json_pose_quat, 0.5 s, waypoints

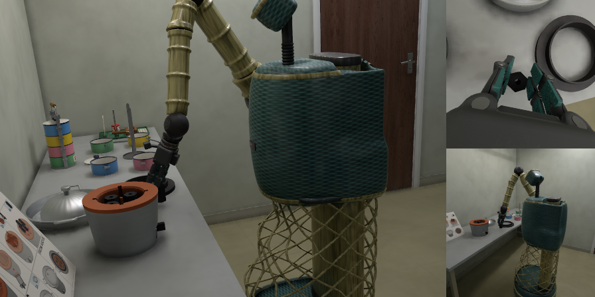R 561 -55 97, 40 -20 -89, -45 -89 0, 35. Base. Camera 686 1503 639, -23 -93 -27, -96 26 -8
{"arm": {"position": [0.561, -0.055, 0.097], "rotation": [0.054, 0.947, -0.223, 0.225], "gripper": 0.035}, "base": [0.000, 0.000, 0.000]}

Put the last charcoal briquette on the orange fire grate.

{"arm": {"position": [0.599, 0.045, 0.251], "rotation": [0.087, 0.904, -0.359, 0.214], "gripper": 0.026}}
